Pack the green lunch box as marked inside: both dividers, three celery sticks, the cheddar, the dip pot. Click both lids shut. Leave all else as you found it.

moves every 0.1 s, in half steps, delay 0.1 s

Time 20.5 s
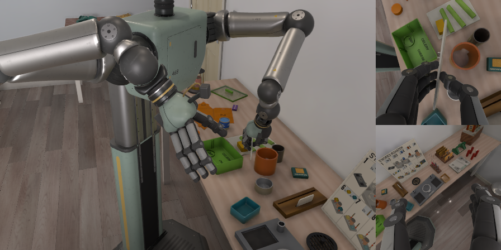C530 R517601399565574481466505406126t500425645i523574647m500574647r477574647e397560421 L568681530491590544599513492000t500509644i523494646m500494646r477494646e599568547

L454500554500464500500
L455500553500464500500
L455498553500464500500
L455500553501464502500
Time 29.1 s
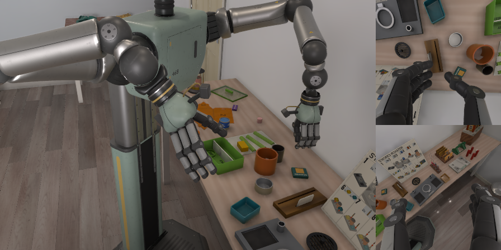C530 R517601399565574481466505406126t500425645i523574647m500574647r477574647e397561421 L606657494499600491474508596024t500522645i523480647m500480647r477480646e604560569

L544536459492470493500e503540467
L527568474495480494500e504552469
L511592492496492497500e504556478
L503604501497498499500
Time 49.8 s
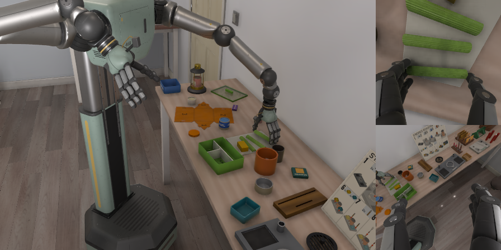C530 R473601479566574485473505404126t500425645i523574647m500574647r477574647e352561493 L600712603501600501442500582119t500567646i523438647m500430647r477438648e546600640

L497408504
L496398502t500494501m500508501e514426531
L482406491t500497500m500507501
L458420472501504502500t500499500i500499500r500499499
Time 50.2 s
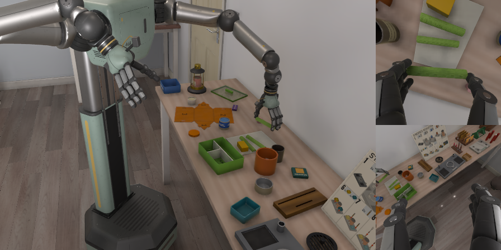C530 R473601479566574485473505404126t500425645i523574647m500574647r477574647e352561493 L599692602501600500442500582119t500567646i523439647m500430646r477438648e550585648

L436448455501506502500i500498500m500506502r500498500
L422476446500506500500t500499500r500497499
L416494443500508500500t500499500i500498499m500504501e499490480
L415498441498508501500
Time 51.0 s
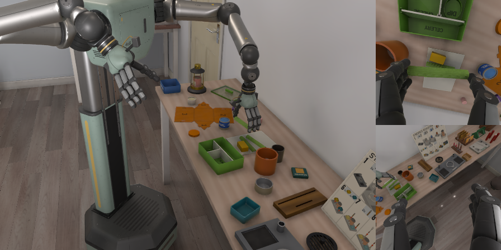C530 R473601479566574485473505404126t500425645i523574647m500574647r477574647e352560493 L564685576500600501451500587121t500570645i523436647m500432646r477435647e549580641

L418504443498508501500t500498500
L417510442498508501500t500497500
L430530453t500496501i500501500m500504501r500501500
L455554470500504500500m500505501
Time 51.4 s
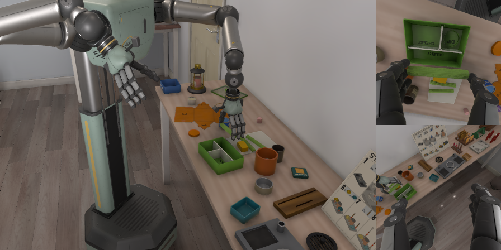C530 R473601479566574485473505404126t500425645i523574647m500574647r477574647e352561493 L547688564500600500456500590121t500570645i523435647m500431646r477435647e546583630

L477560487
L491550496t500497501m500504501
L499530503t500498501i500499500
Lr500499500
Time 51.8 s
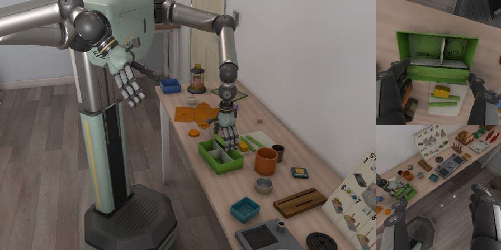C530 R473601479566574485473505404126t500425645i523574647m500574647r477574647e352561493 L545699561500600500457500590121t500570645i523436647m500431646r477436647e543590626

L499498503
Lt500498500m500503501
hold
Lm500504501
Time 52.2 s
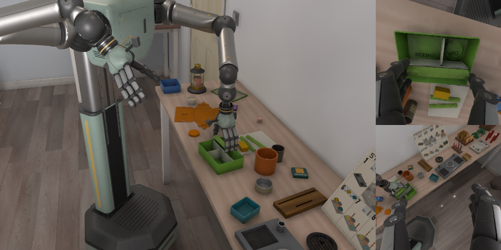C530 R473601479566574485473505404126t500425645i523574647m500574647r477574647e352561493 L544699561500600500457500590122t500570645i523435647m500431646r477435647e543591626

Lt500497501
L501498502
L501498502t500498501m500503501
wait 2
L512506510t500497501m500504501
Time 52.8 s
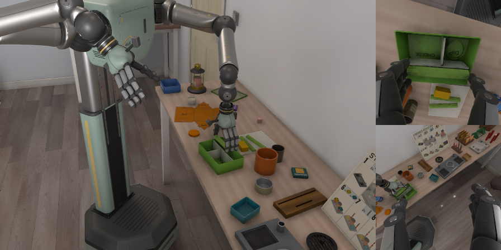C530 R473601479566574485473505404126t500425645i523574647m500574647r477574647e352561493 L545699561500600500457500590122t500570645i523435647m500431646r477435647e543591626

L526512516i500501500r500501500e501502497
L537520519t500496501
L537524519
L524528517t500497501
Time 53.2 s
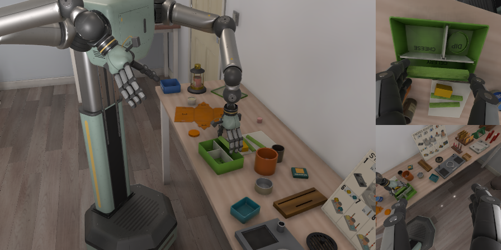C530 R473601479566574485473505404126t500425645i523574647m500574647r477574647e352561493 L552704565500600500457500590121t500570645i523436647m500431646r477436647e544592627

L508526507
L501528502i500499500r500499500
L499530503t500498500
L499534503
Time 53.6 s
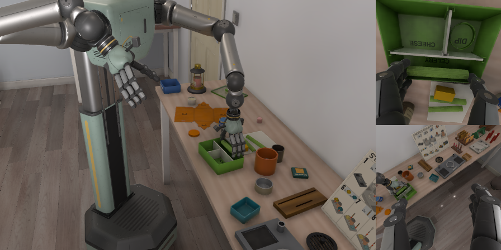C530 R473601479566574485473505404126t500425645i523574647m500574647r477574647e352561493 L553710565500600500457500590121t500570645i523436647m500431646r477435647e543595626

L499536503m500503501
L497534504
L499526503
L499514503
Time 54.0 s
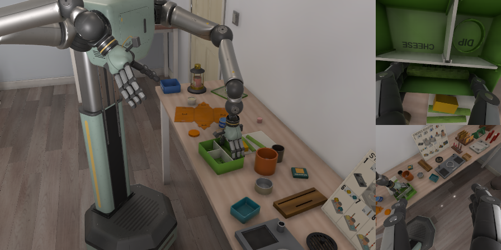C530 R473601479566574485473505404126t500425645i523574647m500574647r477574647e352561493 L553717565500600500457500590122t500570644i523435647m500431646r477435647e541601624

hold
hold
Lt500499501m500503501
Lt500499500m500501500
Lt500501500m500499500
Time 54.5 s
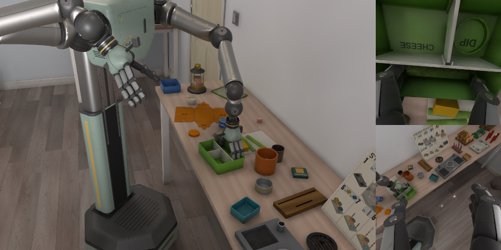C530 R473601479566574485473505404126t500425645i523574647m500574647r477574647e352561493 L553719565500600500457500590122t500571644i523435647m500431646r477435647e540602624

Li500499500r500499500
Lt500501500i500498500m500499500r500498500
Lt500501500i500498500m500499500r500498500
Lt500503500i500496500m500497500r500496500
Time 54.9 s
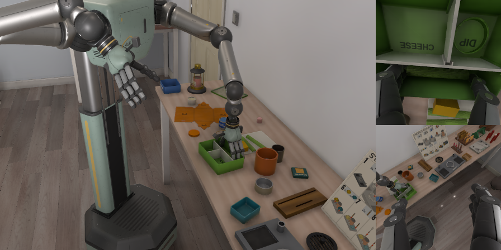C530 R473601479566574485473505404126t500425645i523574647m500574647r477574647e352561493 L553719565500600500457500590125t500572644i523434647m500429645r477433647e540602624

Lt500505500i500493500m500496500r500494500
Lm500497501r500494500
Lt500502501i500496500m500499501
Lm500501501
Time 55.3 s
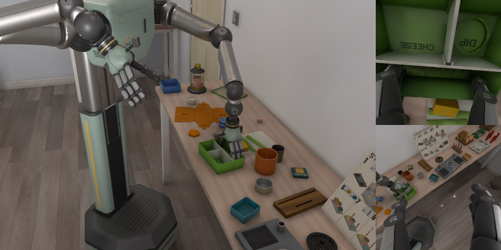C530 R473601479566574485473505404126t500425645i523574647m500574647r477574647e352561493 L553719565500600500457500590126t500576644i523427646m500424645r477426647e540602624

hold
hold
hold
L499480503
L499458503e510470502
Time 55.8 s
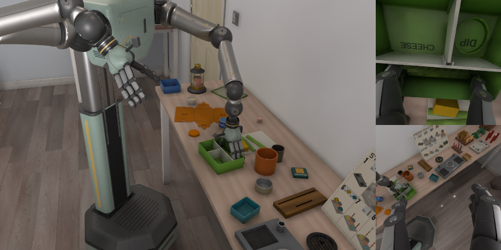C530 R473601479566574485473505404126t500425645i523574647m500574647r477574647e352561493 L553718565500600500457500590126t500576645i523426646m500425646r477426647e540602624

L501434502
L499416503
L500402504
L505398509
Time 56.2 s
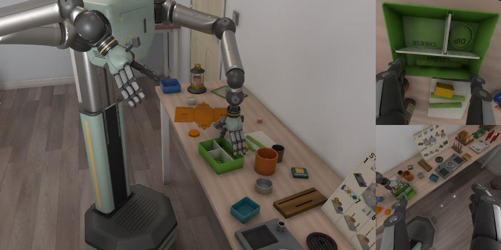C530 R473601479566574485473505404126t500425645i523574647m500574647r477574647e352561493 L553700565500600500457500590126t500576645i523426646m500425646r477426647e545590629

L526412525500498500500e515440528
L549434542501496502500
L568462557501496502500
L579488565500496500500
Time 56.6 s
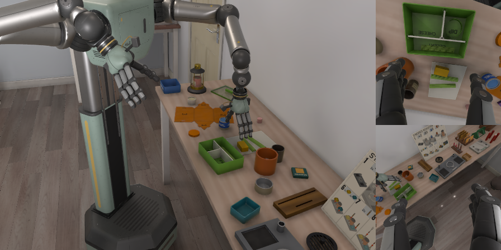C530 R473601479566574485473505404126t500425645i523574647m500574647r477574647e352561493 L563685573500600500455500589126t500576645i523426646m500425646r477426647e548580638

L583498567500494500500
L582502566500494500500
L575518562500494500500e505508518
L565538556
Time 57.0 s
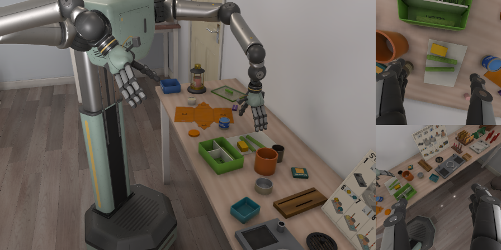C530 R473601479566574485473505404126t500425645i523574647m500574647r477574647e352561493 L581687587500600500451500587126t500576645i523426646m500425646r477426647e550581646

L545558538
L518572518500498500500
L505564506
L501542502
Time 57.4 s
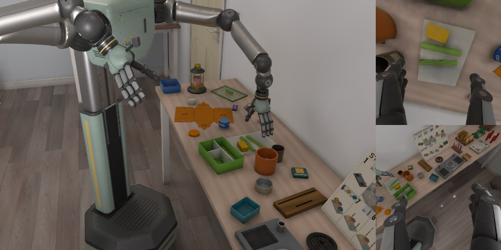C530 R473601479566574485472505404126t500425645i523574647m500574647r477574647e352561493 L587701592499600500450499587126t500576645i523426646m500425646r477426647e549590643

L499518503
hold
L496498502499500498500
hold
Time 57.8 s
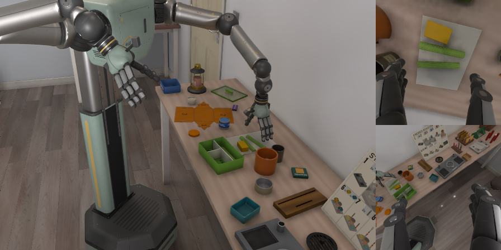C530 R473601479566574485473505404126t500425645i523574647m500574647r477574647e352560493 L587703592500600500450500587126t500576645i523426646m500425646r477426647e549592643

L499498503
L499502503
L500516504500498500500
L501534506500496500500
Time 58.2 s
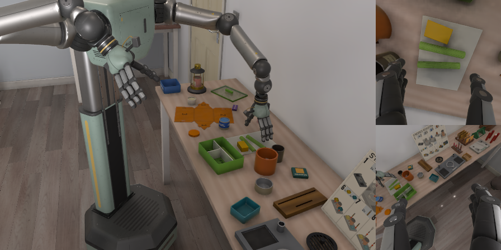C530 R473601479566574485473505404126t500425645i523574647m500574647r477574647e352561493 L587704592500600500450500586126t500576645i523426646m500425646r477426647e549592643

L501548506500494500500
L502552504500494500500
L500542504
L499530503
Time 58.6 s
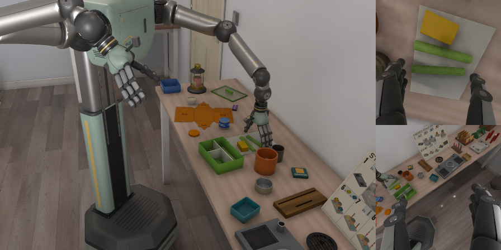C530 R473601479566574485473505404126t500425645i523574647m500574647r477574647e352561493 L588715593500600500446499584126t500576645i523426646m500425646r477426647e546599639

L499514503
hold
hold
L499500503
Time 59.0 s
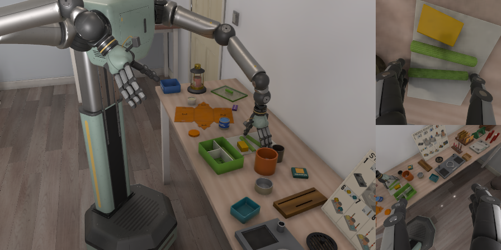C530 R473601479566574485473505404126t500425645i523574647m500574647r477574647e352560493 L588717593500600500446500584126t500576645i523426646m500425646r477426647e545602637

hold
hold
Lt500498500i500502500m500503500r500502500
Lt500495500i500505500m500506500r500505500
Lt500495500i500505500m500506500
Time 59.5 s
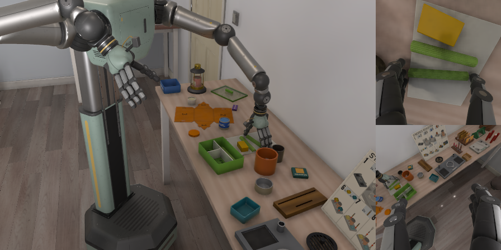C530 R473601479566574485473505404126t500425645i523574647m500574647r477574647e352561493 L588718592500600500446500584126t500575645i523427647m500427646r477427647e545603637

Lt500496500i500505500m500505500r500504500
Lt500500501i500499500m500501501r500499500
Lt500497502i500500501m500503502r500500501
Lt500492503i500502501m500505502r500502501
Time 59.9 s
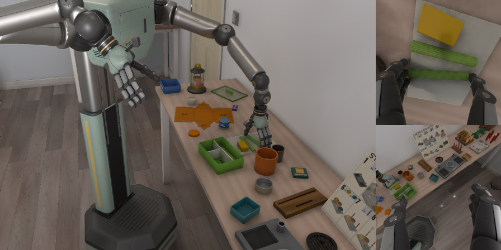C530 R473601479566574485473505404126t500425645i523574647m500574647r477574647e352561493 L588718593500600500446500584125t500573645i523431647m500430647r477430647e545603637

Lt500491503r500504502
Li500504501r500504501
Lm500507502
Lm500508502
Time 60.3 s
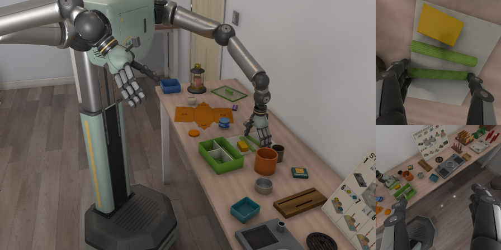C530 R473601479566574485473505404126t500425645i523574647m500574647r477574647e352560493 L588718593500600500446500584121t500569647i523434648m500430646r477434648e545603637

Lt500495501
hold
Lt500495501i500501500
Lm500508502r500501500
Lt500494501
L497500504i500501500
hold
Lt500494501i500501500m500509502r500502500
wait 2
L497482504t500494501i500501500m500510502r500502500
L497460504e512470510
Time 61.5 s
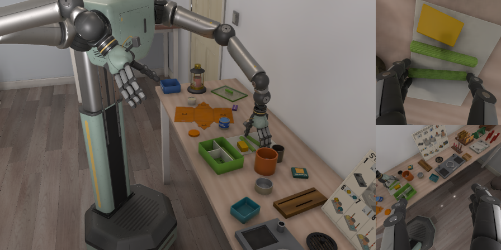C530 R473601479566574485473505404126t500425645i523574647m500574647r477574647e352561493 L588718593500600500446500584119t500568646i523437648m500431647r477436648e546602638

L499436503e516450517
L499420503
L498408501
L493406499
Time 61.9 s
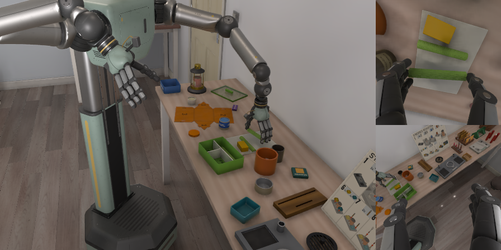C530 R473601479566574485473505404126t500425645i523574647m500574647r477574647e352561493 L588705593500600500446500584118t500568646i523438648m500432647r477438648e549593643

L476414485500502500500t500495501i500500499m500508501
L456428467500504500500m500507501r500499499
L435458453501506502500t500496500i500499499e498474479
L423484443501506502500t500498500r500498499e495490464
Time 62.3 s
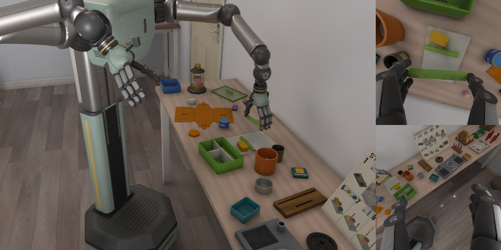C530 R473601479566574485473505404126t500425645i523574647m500574647r477574647e352561493 L581686587501600500448500585118t500568646i523438648m500432646r477438648e550580646

L422498442500506500500t500499500i500498499m500506501e493502461
L421500440500506500500i500498500r500498500e491502453
L420500443500506500500t500499501i500498500m500504502r500498500
L417500442498506501500i500498500m500504501
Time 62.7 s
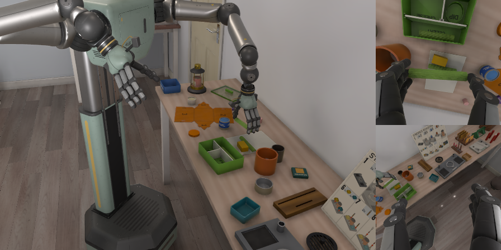C530 R473601479566574485473505404126t500425645i523574647m500574647r477574647e352560493 L566685575500600500452500587119t500569645i523437647m500433646r477436647e549580639

L424508445498506501500
L427522448500506500500
L449544463500504500500t500496501
L472558481t500494501i500501500r500501500e483534464
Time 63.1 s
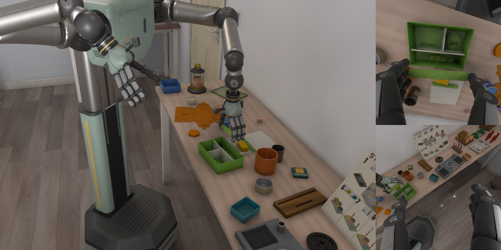C530 R473601479566574485473505404126t500425645i523574647m500574647r477574647e352560493 L549688562500600500456500590121t500571645i523435647m500433646r477434647e545583628

L488554495m500505501
L496536502t500494501i500502500m500506502r500502500
L499518503t500496501i500501500r500501500
Lt500497501m500506502
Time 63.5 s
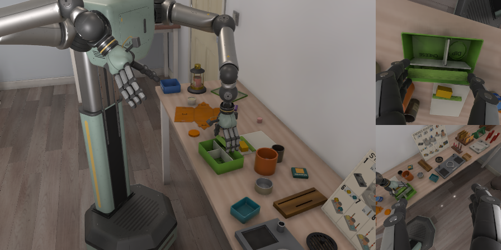C530 R473601479566574485473505404126t500425645i523574647m500574647r477574647e352561493 L545699559500600500456500590120t500569645i523436647m500431646r477436647e542590623

Lt500499501i500499500r500499500
Li500498500r500498500
Lt500499500m500505501
Lm500504501
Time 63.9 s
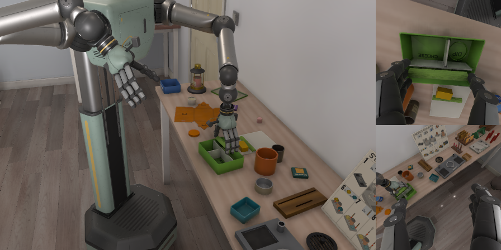C530 R473601479566574485473505404126t500425645i523574647m500574647r477574647e352561493 L545700559500600500456500590120t500570645i523435647m500432646r477435647e542590623

Lt500496501i500501500m500505501r500501500
Lt500494502
hold
Lt500495501
Lt500497501
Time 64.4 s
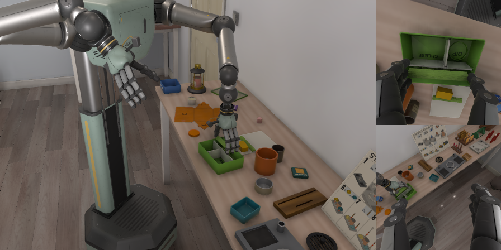C530 R473601479566574485473505404126t500425645i523574647m500574647r477574647e352561493 L545700559500600500456500590120t500569645i523436647m500432646r477435647e542590623

hold
L505504506t500498501i500499500r500499500
L512518510500502500500
L513530511t500498500m500504501
L506534508
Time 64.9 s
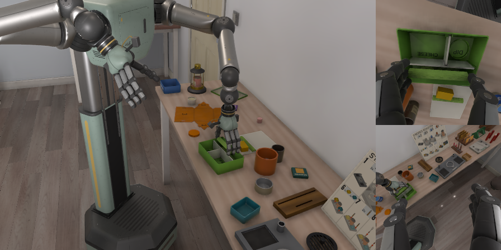C530 R473601479566574485473505404126t500425645i523574647m500574647r477574647e352561493 L547702560500600500457500590121t500570645i523435647m500432646r477435647e542591623

L503532505t500496501i500501500m500505502r500501500
L500530504
L497532504
L499536503m500505501
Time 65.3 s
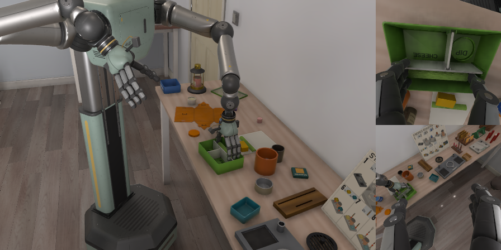C530 R473601479566574485473505404126t500425645i523574647m500574647r477574647e352561493 L548711561500600500457500590121t500570645i523436647m500432646r477435647e540598622

L499536503t500497501r500499500
L499532503i500499500
L499524503
hold
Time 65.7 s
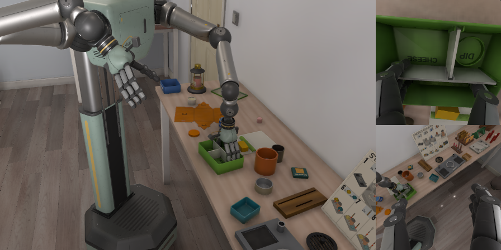C530 R473601479566574485473505404126t500425645i523574647m500574647r477574647e352561493 L548718561500600500457500590121t500570645i523435647m500432646r477434647e538603620

hold
Lt500496501r500501500
Li500501500m500506501
Lt500498501m500503501
Lt500501500i500499500m500500501r500499500
Lm500499500
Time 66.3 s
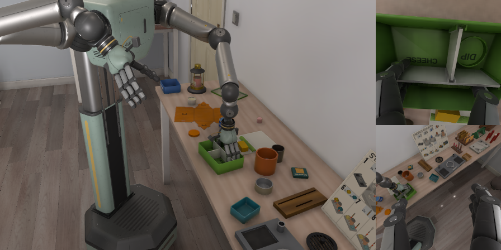C530 R473601479566574485473505404126t500425645i523574647m500574647r477574647e352561493 L548719561500600500457500590121t500570645i523436647m500432646r477435647e538603621

Lt500501500i500498500r500498500
Lt500501500i500498500m500499500r500498500
Lt500502500i500498500m500499500r500498500
Lt500505500i500495500m500495500r500495500
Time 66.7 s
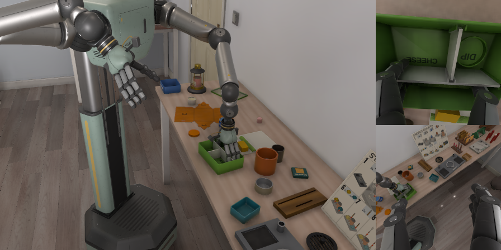C530 R473601479566574485473505404126t500425645i523574647m500574647r477574647e352561493 L548718561500600500457500590125t500572644i523433647m500430646r477432647e538603621

Li500494500r500494500
Lm500497501
Lt500500501
Li500499500
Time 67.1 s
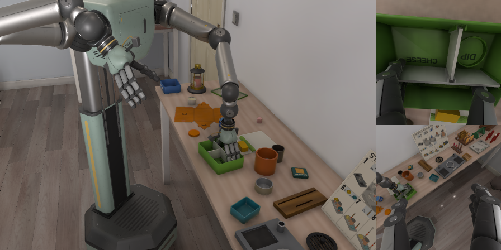C530 R473601479566574485473505404126t500425645i523574647m500574647r477574647e352561493 L548718561500600500457500590126t500577644i523427647m500425646r477426647e538603621

hold
Lt500499500m500501500
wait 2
L499480503
L499460503e509470504
